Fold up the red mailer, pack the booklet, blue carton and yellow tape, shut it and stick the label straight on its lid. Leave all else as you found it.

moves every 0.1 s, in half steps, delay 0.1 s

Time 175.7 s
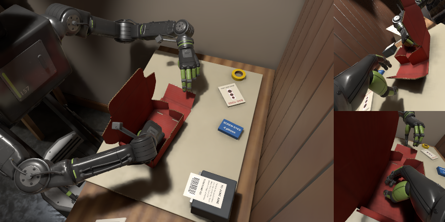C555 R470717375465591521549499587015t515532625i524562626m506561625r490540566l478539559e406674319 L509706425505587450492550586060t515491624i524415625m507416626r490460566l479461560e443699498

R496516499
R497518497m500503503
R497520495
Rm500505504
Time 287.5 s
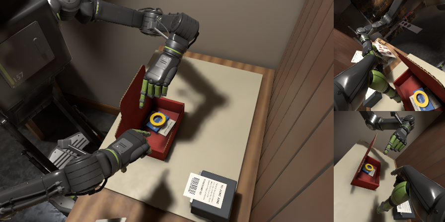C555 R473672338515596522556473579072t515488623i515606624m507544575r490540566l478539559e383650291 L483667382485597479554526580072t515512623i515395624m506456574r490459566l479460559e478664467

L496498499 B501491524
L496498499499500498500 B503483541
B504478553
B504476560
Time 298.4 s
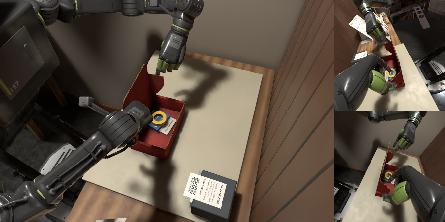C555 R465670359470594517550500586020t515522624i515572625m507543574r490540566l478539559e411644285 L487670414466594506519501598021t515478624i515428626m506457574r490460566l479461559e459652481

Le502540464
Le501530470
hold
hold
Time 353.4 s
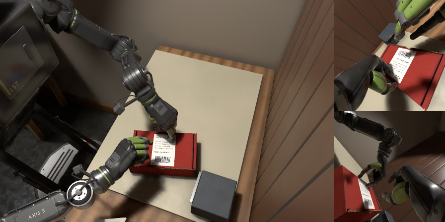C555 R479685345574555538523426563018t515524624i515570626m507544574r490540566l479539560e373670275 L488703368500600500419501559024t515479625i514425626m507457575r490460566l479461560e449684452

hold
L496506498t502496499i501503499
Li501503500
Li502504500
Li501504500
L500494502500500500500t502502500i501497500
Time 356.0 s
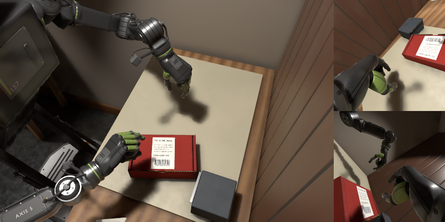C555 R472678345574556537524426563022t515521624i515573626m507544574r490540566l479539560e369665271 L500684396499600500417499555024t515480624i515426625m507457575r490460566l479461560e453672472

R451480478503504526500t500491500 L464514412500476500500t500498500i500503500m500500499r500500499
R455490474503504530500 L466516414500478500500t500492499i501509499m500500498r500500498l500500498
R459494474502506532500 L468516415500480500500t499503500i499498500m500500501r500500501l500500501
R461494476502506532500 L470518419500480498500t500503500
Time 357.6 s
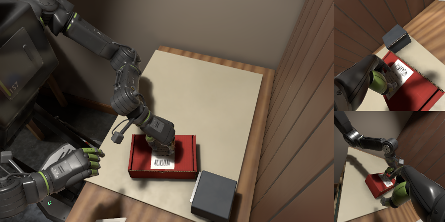C555 R442675329527589536573457553040t515509624i515584626m507544574r490540566l479539560e352616262 L488701353500600500406500533021t515478624i515427626m507457574r490460566l478461560e454679433

hold
hold
hold
hold
R496496502
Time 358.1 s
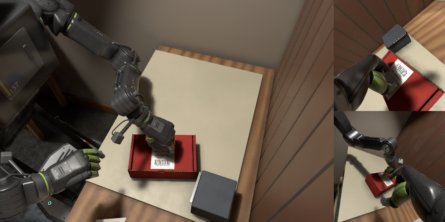C555 R442675328526590535574458552040t515509624i515584626m507544574r490540566l479539560e352617262 L488702353500600500406500533021t515478624i515427626m507457574r490460566l478461560e454679433

R496496504
hold
hold
hold
hold
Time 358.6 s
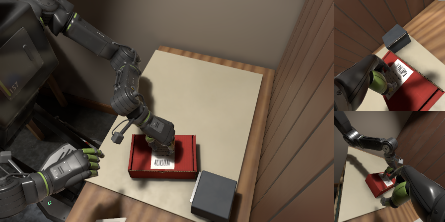C555 R442675328526590535574458552040t515509624i515584626m507544574r490540566l479539560e351616262 L488702353500600500406500533021t515478624i515427626m507457574r490460566l478461560e454679433

L500500502
L500504502
L498506502
L498506502
L498506502
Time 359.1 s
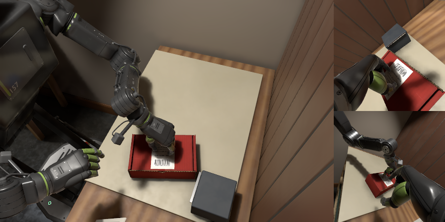C555 R442675328526590535574458552040t515509624i515584626m507544574r490540566l479539560e351616262 L488703353500600500406500533021t515478624i515427626m507457574r490460566l478461560e454679433

L500504502
L500502502
hold
hold
L500486500
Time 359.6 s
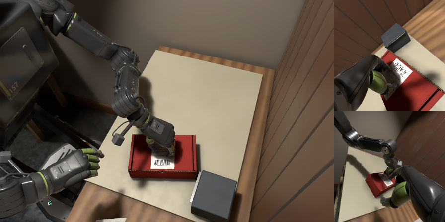C555 R442675328526590535574458552040t515509624i515584626m507544574r490540566l479539560e352616262 L488704353500600500406500533022t515479624i515428626m507457574r490460566l478461560e453680433

L500474494t499500501
L499474482
L497486472
L498490468
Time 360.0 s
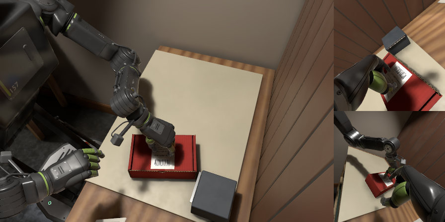C555 R442675328526590535574458552040t515509624i515584626m507544574r490540566l479539560e352616262 L488700351500600500406500533022t515479625i515428626m507457574r490460566l478461560e454678430

L498494468
L499504478
L500514490
L500512498498500500500
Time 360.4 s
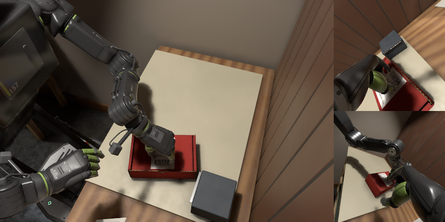C555 R442675328526590535574458552040t515509624i515584626m507544574r490540566l479539560e352616262 L488700343500600500406500533022t514479625i515428626m507457574r490460566l478461560e454677424

L498502500
hold
L498498502
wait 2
L500498504
hold
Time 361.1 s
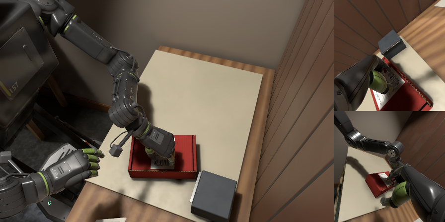C555 R442675328526590535574458552040t515509624i515584626m507544574r490540566l479539560e352616262 L488702343500600500406500533022t514479625i515428626m507457574r490460566l478461560e453677424

L498498504
hold
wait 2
L500500502
L500502502
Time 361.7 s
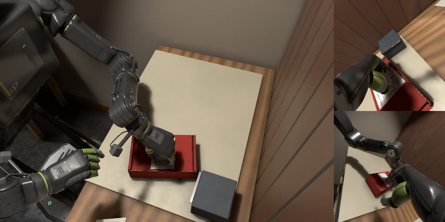C555 R442675328526590535574458552040t515509624i515584626m507544574r490540566l479539560e352616262 L488702343500600500406500533022t514479625i515428626m507457574r490460566l478461560e453677424

L498504502
L498506502
L498506504
L498506504
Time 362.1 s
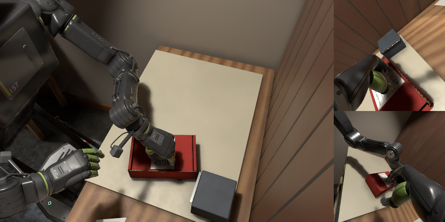C555 R442675328526590535574458552040t515509624i515584626m507544574r490540566l479539560e352616262 L488703343500600500406500533022t514479625i515428626m507457574r490460566l478461560e453678424

L500504502
hold
Lt501499499
R500498502
hold
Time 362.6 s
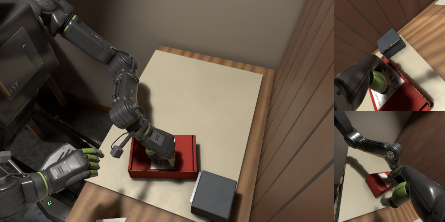C555 R442675328526590535574458552040t515509624i515584626m507544574r490540566l479539560e352616262 L488704343500600500406500533022t514479625i515428626m507457574r490460566l478461560e452678424

L498480510t501511500i500489500
L499450522t501514500i500487500
L500436542t500511500
L499448568t500504500i500496500e531476557
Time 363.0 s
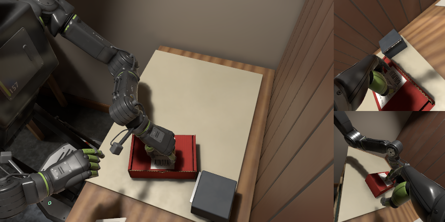C555 R442675328526590536574458552040t515509624i515584626m507544574r490540566l479539560e352616262 L488699345500600500406500533034t515487624i515419626m507457574r490460566l478461560e454677425

L500462586e530478577
L500468590t500499500i500501500
L500468588
L500468588
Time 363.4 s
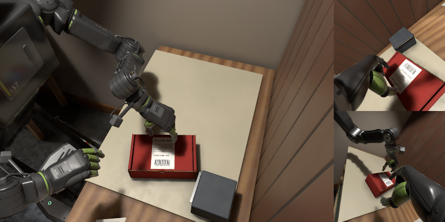C555 R442675328526590535574458552040t515509624i515584626m507544574r490540566l479539560e352616262 L489690361500600499406501533040t515491624i515415626m507457574r490460566l478461560e458674440

L500468588
L500468588
L500468590
L500468588e494480574
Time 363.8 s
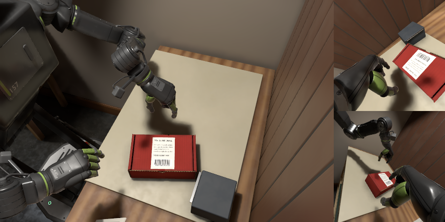C555 R442675328526590536574458552040t515509624i515584626m507544574r490540566l479539560e351617262 L489684380500600499406501533039t515491624i515416626m507457574r490460566l478461560e458673455

L499474568
L500488534502500500500
hold
L500498500
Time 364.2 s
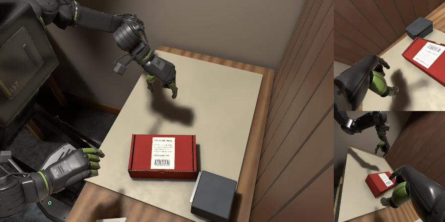C555 R442675329526590535574458552040t515509624i515584626m507544574r490540566l479539560e351617262 L489679394500600500406501533039t515491624i515416626m507457574r490460566l478461560e457670467

hold
hold
hold
hold
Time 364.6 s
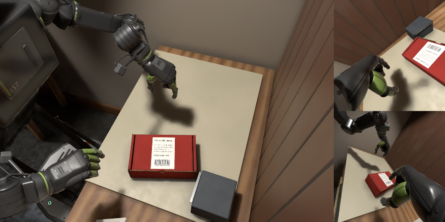C555 R442675328526590535574458552040t515509624i515584626m507544574r490540566l479539560e351617262 L490679393500600500406500533039t515491624i515416626m507457574r490460566l478461560e457670467

hold
hold
hold
hold
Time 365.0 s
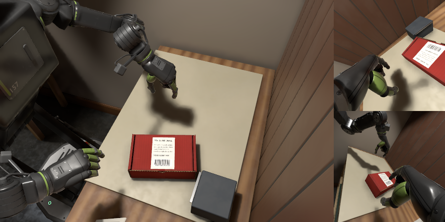C555 R442675328526590535574458552040t515509624i515584626m507544574r490540566l479539560e351617262 L489679394500600500406500533039t515491624i515416626m507457574r490460566l478461560e457670467

hold
hold
hold
hold
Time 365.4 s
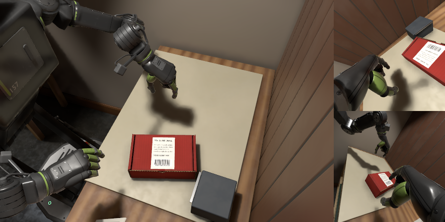C555 R442675328526590535574458552040t515509624i515584626m507544574r490540566l479539560e351617262 L489679394500600500406500533039t515491624i515416626m507457574r490460566l478461560e457670467

done
